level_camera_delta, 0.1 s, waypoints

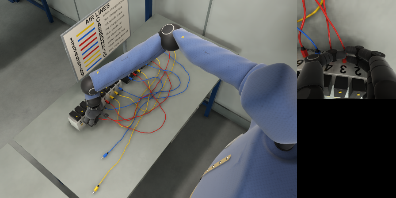R -305 1343 765, -14 98 15, -55 5 -84, 0, tips 0 -12 158, 15 5 159, -15 10 160. Base. Camera 2230, 0 83 56, 100 0 0

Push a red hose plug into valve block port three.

R498499501499500499501t500509495i500494496m500492496 B500500500
